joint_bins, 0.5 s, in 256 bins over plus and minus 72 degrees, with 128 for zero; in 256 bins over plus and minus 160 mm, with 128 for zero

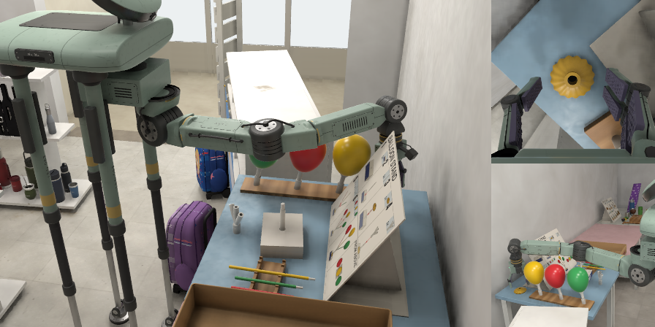R joints 17 93 -82 52 -101 96 70, 920 80 51, 12 -10 -99, -58 -81 1, 86. Torso joints 619. Base. Camera 894 -1311 877, -26 84 -48, 96 28 -2

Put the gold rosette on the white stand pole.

128 125 126 128 127 124 127 94 128 128 128 128
